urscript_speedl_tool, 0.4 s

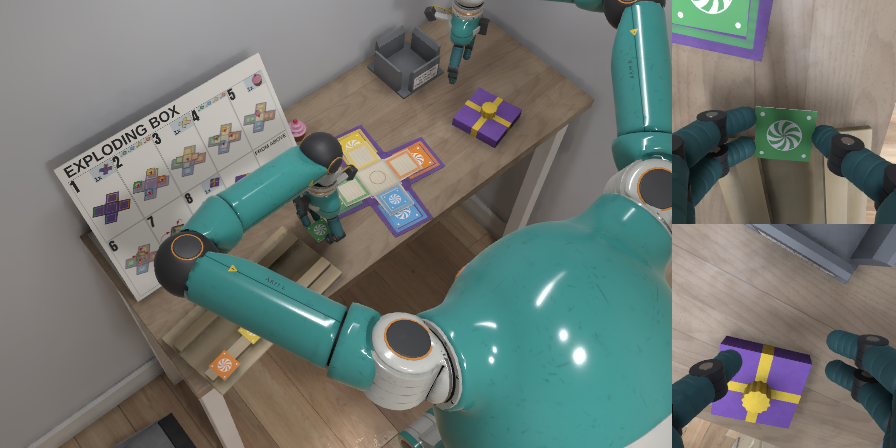R 255 1134 1092, 2 100 -1, 33 0 94, 57, tips 0 -38 145, 12 37 146, -12 37 146. L -32 1185 719, -2 100 1, 63 2 -78, 38, tips 0 28 145, 12 -27 147, -12 -27 147. Base. Camera 2021, 0 85 52, 100 0 0

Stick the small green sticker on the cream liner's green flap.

speedl(in_tool([0.000, 0.000, 0.000, 0.00, 0.00, 0.00]), a=5) # right
rq_move(138) # right
set_thumb([0.000, 0.000, 0.000]) # right
set_index([0.000, 0.000, 0.000]) # right
set_middle([0.000, 0.000, 0.000]) # right
speedl(in_tool([0.196, -0.084, 0.004, 0.00, 0.01, 0.21]), a=5) # left
rq_move(186) # left
set_thumb([0.000, 0.000, 0.000]) # left
set_index([0.000, 0.000, 0.000]) # left
set_middle([0.000, 0.000, 0.000]) # left
set_base([0.000, 0.000, 0.000])
